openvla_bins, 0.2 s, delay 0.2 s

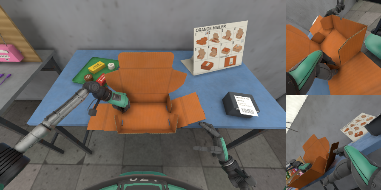R 257 187 546, -92 -31 22, 36 -91 21, 96, tips 15 -10 124, 21 103 125, 4 103 126, -13 104 121, -28 102 104. L -108 83 654, 0 51 86, -100 -2 1, 0, tips 15 -38 124, 20 -50 125, 5 -50 125, -12 -50 121, -28 -49 109. Base. Head 0 48. Camera 576, 0 -63 -77

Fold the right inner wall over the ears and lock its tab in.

128 128 128 128 128 127 255 128 128 128 128 128 128 128 128 128 128 128 128 128 128 128 128 128 128 128 128 128 0 128 128 128 128 128 128 128 128 128 128 128 128 128 128 128 128 128 128 128 128
